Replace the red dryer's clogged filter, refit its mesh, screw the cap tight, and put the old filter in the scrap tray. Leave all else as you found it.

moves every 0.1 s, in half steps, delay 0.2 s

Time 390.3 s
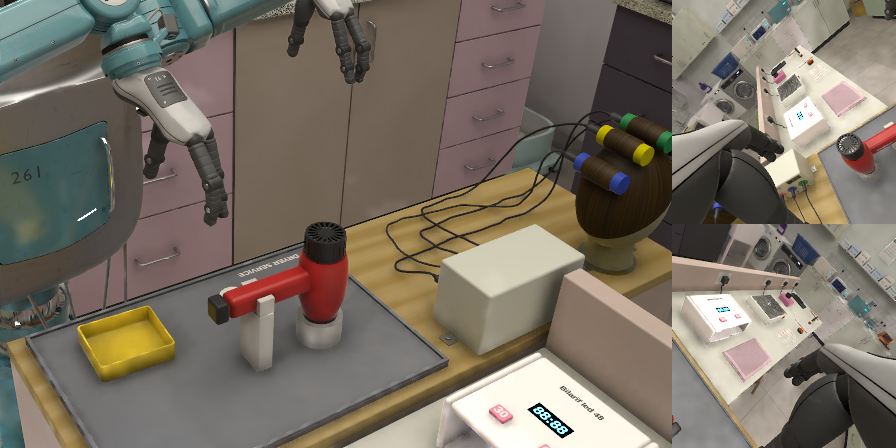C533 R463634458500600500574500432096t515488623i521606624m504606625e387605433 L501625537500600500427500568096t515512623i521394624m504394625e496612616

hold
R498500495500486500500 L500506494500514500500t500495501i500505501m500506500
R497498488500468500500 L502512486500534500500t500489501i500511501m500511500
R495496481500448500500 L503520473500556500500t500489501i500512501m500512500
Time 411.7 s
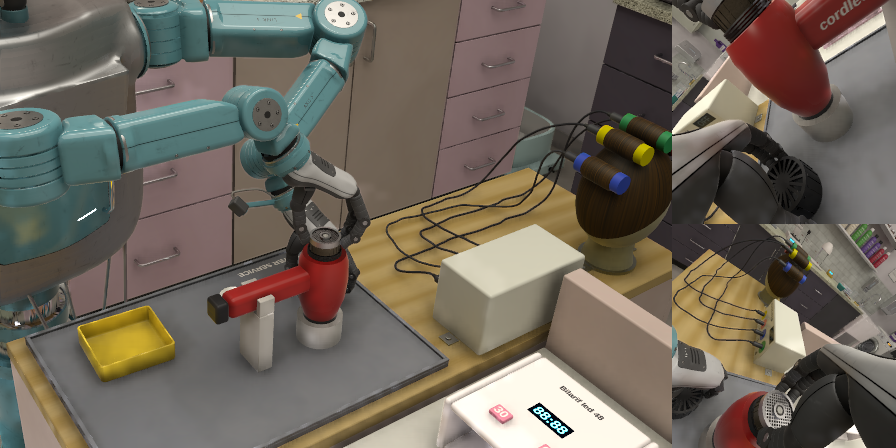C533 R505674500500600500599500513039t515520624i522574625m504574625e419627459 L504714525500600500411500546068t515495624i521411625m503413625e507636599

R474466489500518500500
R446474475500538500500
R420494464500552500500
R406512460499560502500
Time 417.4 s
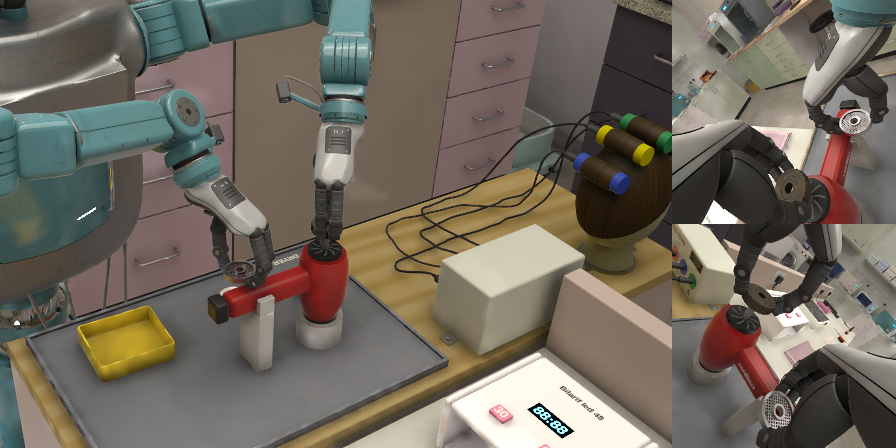C533 R477682488502600499582498443038t515519624i521572625m504572625e410620447 L505669500500600500500500600034t515479624i522430626m504430626e505618596

R500502500501498503500 Lt501478494i498515496m500508497
R500484500501494503500 Lt501481495i498512497m500507498
R504462486501484503500 Lt501483496i499511497m500506498
R512438462501466503500 Lt501485497i499510498m500505499
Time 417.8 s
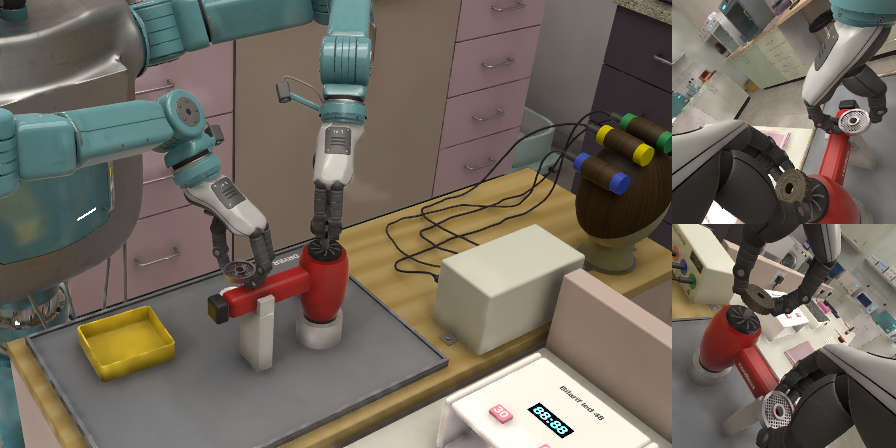C533 R477682488501600499582499443038t515519624i521573626m504572625e409620446 L505669500500600500500500600034t515480624i522430625m504430625e505618596

R519432434501450503500 Lt501486497i499509498
R527438411502440501500 Lt501487497i499508498m500504498
R530448402501438498500 Lm500504498
R528458403501442498500 Lt500488498
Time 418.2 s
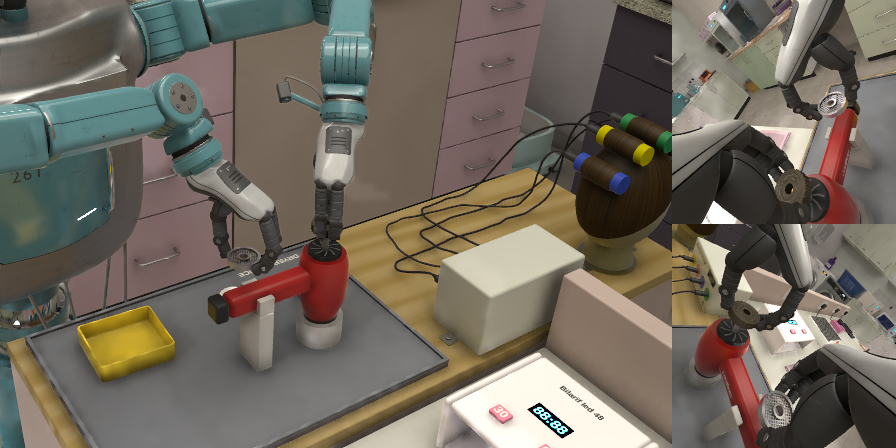C533 R480669478499600500595501469038t516519624i521573626m504572625e399616437 L505669500500600500500500600035t515480624i521430625m504430626e505618596

R523470419498452499500 Li500508498m500504499
R518480442498466499500 Lt500489498
R510490467498480499500 L496494498
R504496486498490499500t500511499m501497499 L486482496500502500500
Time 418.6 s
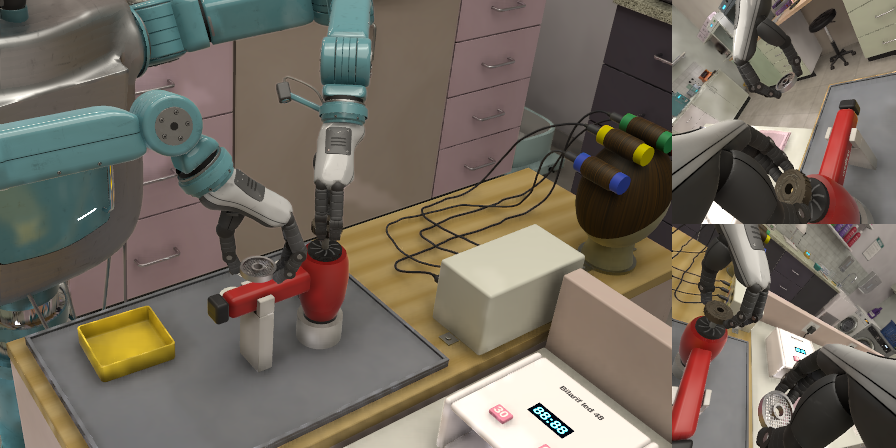C533 R486661459500600501600500507038t516519624i521573626m504572625e394620432 L505669500500600500500500600035t515480624i521430625m504430625e505618596

L462480493500504500500i499507499m500503499
L426496486500508500500t501489498
L400516479500510500500t501490499i499505499
L388530477500510500500t501491499e502484460
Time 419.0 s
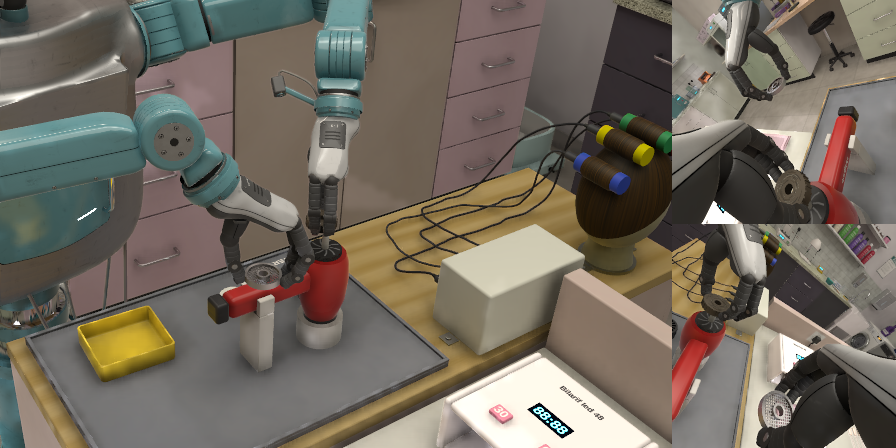C533 R487660456500600500599500513038t515519625i521573626m505573625e394621432 L500666499500600500502500600036t514480624i521430625m504430625e505616594

L385538475500512500500t501490499i500506499e500480444
L386544476499512502500t501489498i500507498
L387552479499512502500t501488498
L390558477499512502500
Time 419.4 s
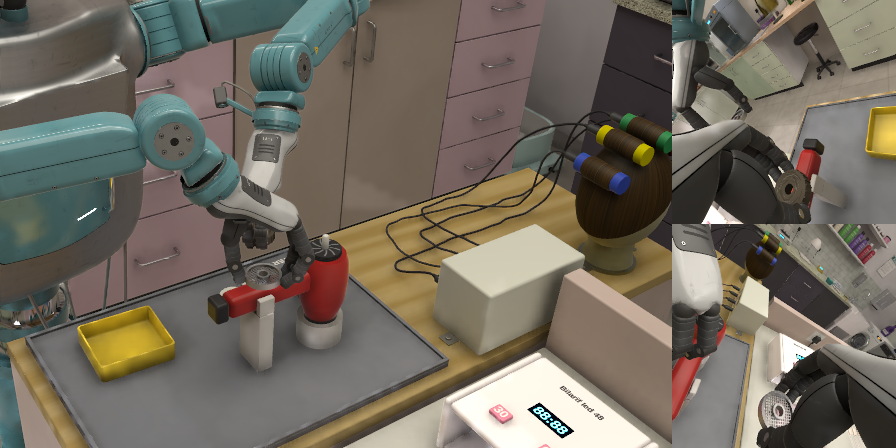C533 R487660457500600500599500513038t515519625i521573626m505573625e394621432 L476673493501600500510500599036t515480624i521429626m504430625e505613582

L393562476500512500500
L398570479500510500500
L407576483499510502500e485554407
L424580485499510502500e483562421
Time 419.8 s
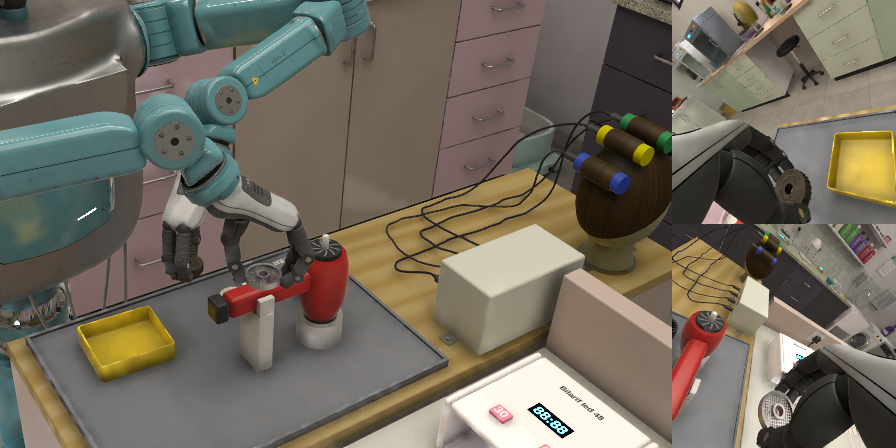C533 R487660457500600500599500513038t515519625i521573626m505573625e394621432 L452685489501600500519499598035t515480624i521430625m504430625e504618561

L448576489500510500500e484562441
L472558495e490550467
L489538500t501490498i499506499e498530488
L498516499497502501500t500492499i499505500m501502500e500514500
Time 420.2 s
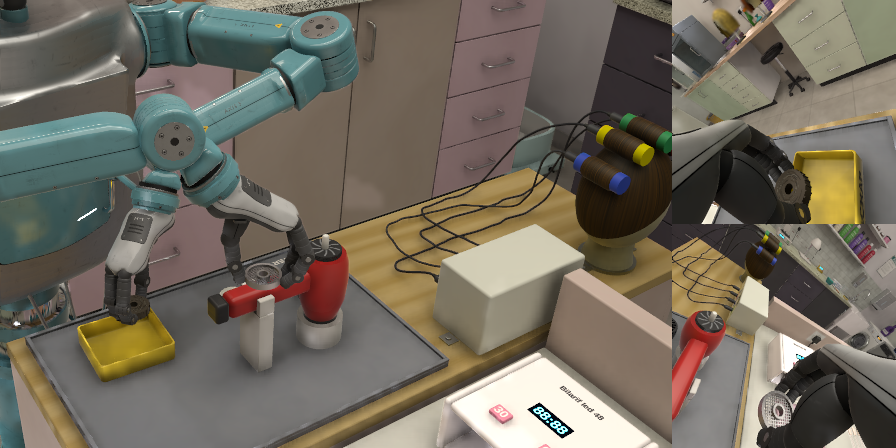C533 R487660456500600500599500513038t515519625i521573626m505573625e394621432 L437702486500600501526499597035t515480624i521430625m504430625e501630548

Le501506503
L502500501500500500500i500506499
Lm500503499
L500504500
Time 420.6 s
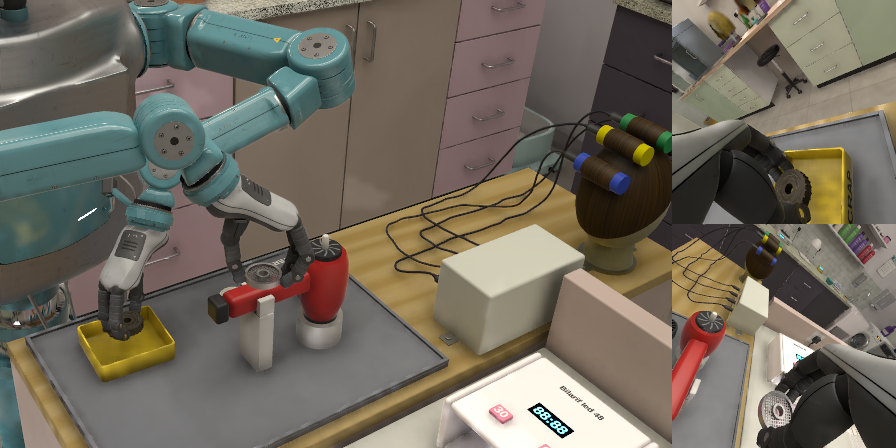C533 R487660457500600500599500513038t515519625i521573626m505573625e394621432 L437705486500600500527500596036t515480624i521429626m504429626e501632548

L498514504
L498528504
L501538503
L499538502
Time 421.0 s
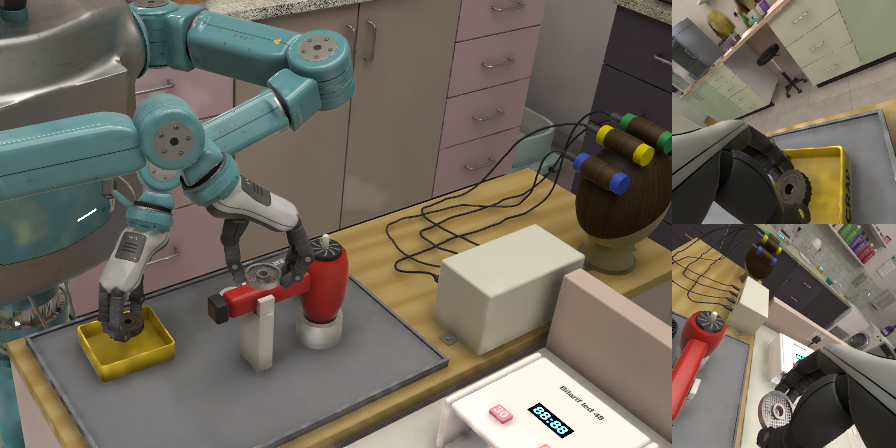C533 R487660457500600500599500513038t515519625i521573626m505573625e394621432 L437707486500600500526500596036t514481624i521430626m504430625e501635548

L500532500
Rt502511498 L500520500
L500510500
Lt501491498
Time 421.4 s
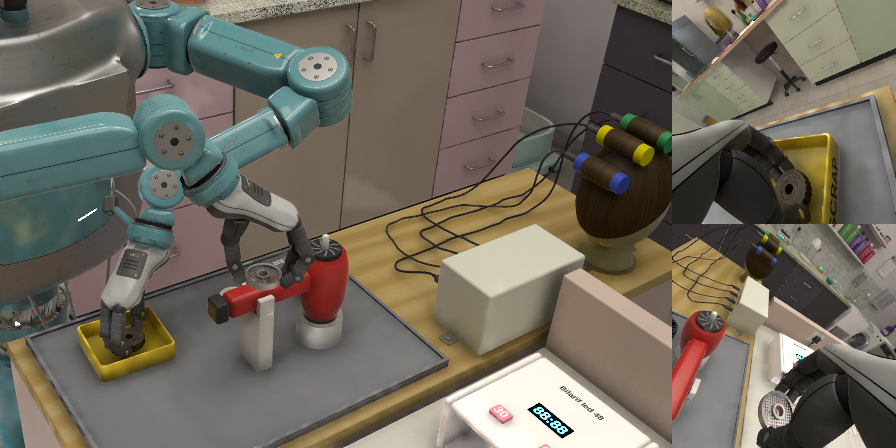C533 R487660456500600500599500513038t515519625i521573626m505573625e394621432 L437715486500600500526500596036t514481624i521430626m504430625e501641548

Lt502490499
Lt502489498i499506498m500503499
Lt501494499i500503499m500502499
Lt500499500i500501500m500501500
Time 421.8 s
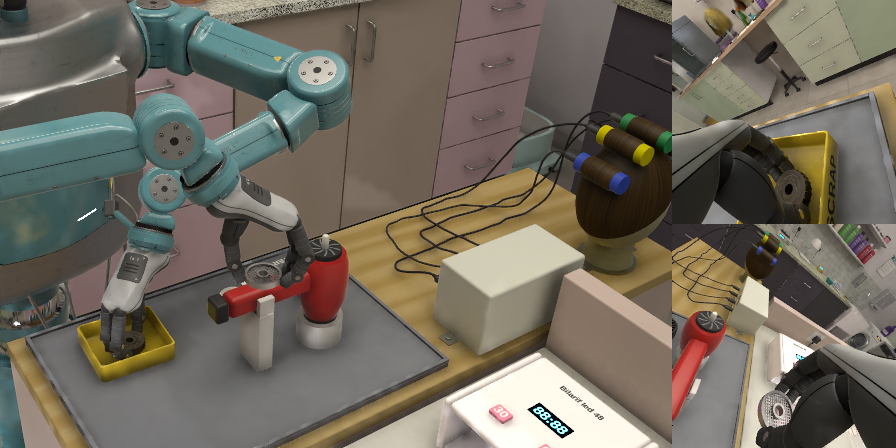C533 R487660457500600500599500513038t516520625i521573626m505573625e394621432 L437715486500600500526500596036t514481624i521430625m504430625e501641548

Lt500501500i500499500m500499500
Lt500502500i500498500m500498500
Lt500502500i500497500m500497500
Lt500503500i500497500m500497500
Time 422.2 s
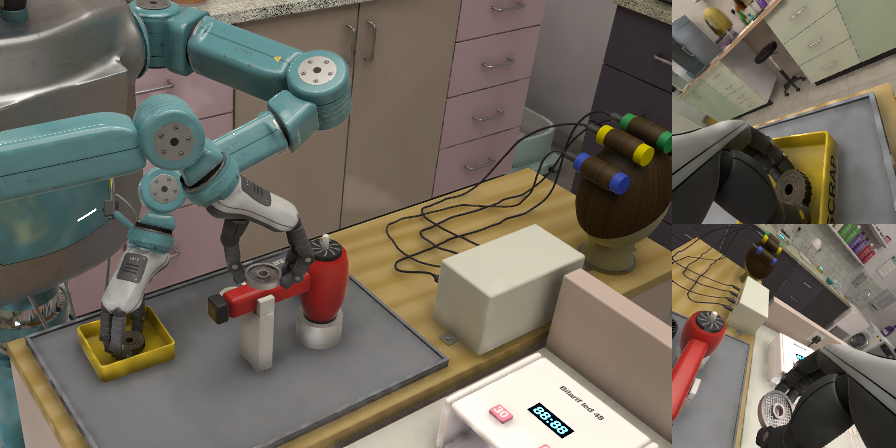C533 R487660457500600500599500513038t516520625i521573626m505573625e394621432 L437715486500600500526500596038t514482624i521429625m504429625e501641548

Lt500509500i500490500m500489500
Lt501510500i500488500m500488500
Lt501509500i500488500m500488500
Lt501506500i500492500
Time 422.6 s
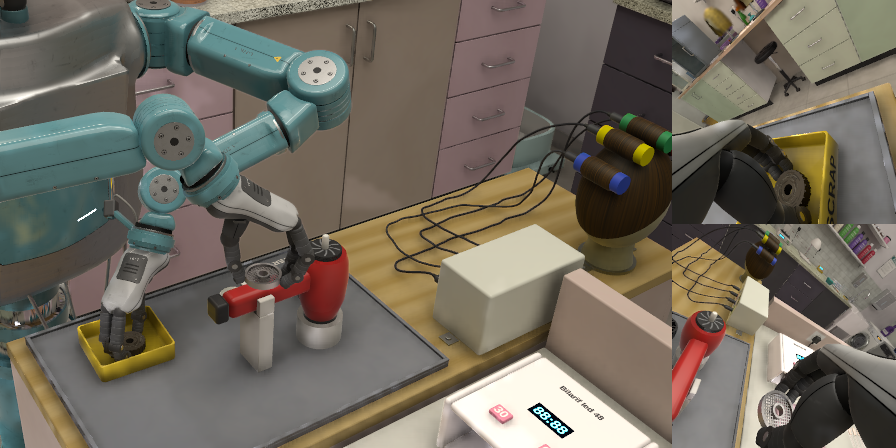C533 R487660457500600500599500513038t516520625i521573626m505573625e394621432 L437715486500600500526500596048t514486624i521424625m504423625e501641548

L502498501t501503500
L500486500t500497500i499500500m500498500
L500470500t500490500i500506500m500503500
Rt500510498i499492498 L500458500t500486499i500509500m500505500e502458501
